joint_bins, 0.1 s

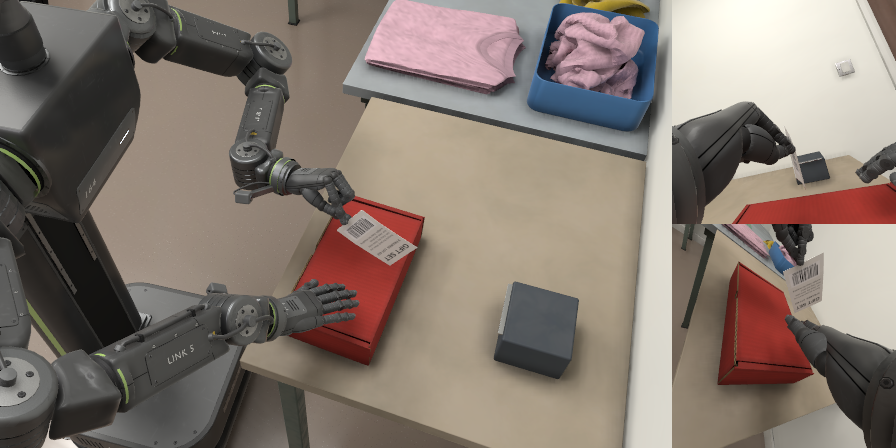R joints 102 54 -127 118 50 -21 42, 482 -125 862, 10 12 -99, 66 74 15, 25, tips 47 87 63, 22 120 82, 4 129 85, -15 121 82, -34 102 73. L joints 43 40 -77 126 -42 -65 111, 510 29 958, 75 -45 -48, -61 -18 -77, 0, tips 7 -39 103, 16 -35 103, 5 -36 61, -8 -34 54, -18 -33 49. Torso joints 676. Base. Camera 654 -598 1760, -15 60 -79, 97 24 0

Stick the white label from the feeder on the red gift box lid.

119 136 135 139 112 114 144 78 128 128 128 128 128 128 128 128 128 128 128 128 128 129 127 135 132 132 130 152 132 130 0 128 128 128 128 127 128 128 128 129 128 128 129 128 128 128 128 128 128 128
